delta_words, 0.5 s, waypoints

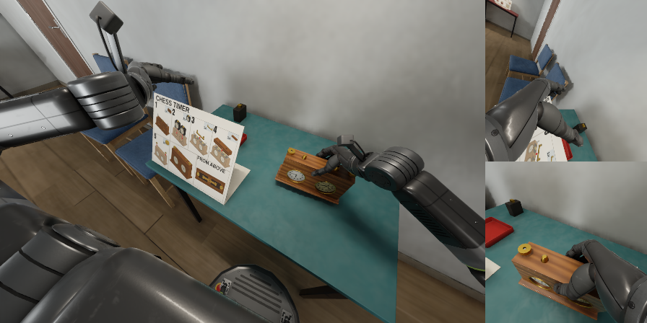R 239 433 343, -46 87 19, 39 1 92, 51, tips 16 13 125, 20 79 126, 4 78 126, -13 78 122, -28 89 109. L -187 171 445, 52 34 78, 83 4 -56, 96, tips 15 12 123, 21 -106 124, 4 -106 125, -13 -107 122, -28 -104 102. Base. Camera 1346, -2 76 65, 100 3 0

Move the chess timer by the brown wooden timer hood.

R right 1 up 3 near 1 close 15t503548483i501473494m501487497r501495499l500502500 L right 0 B494491500
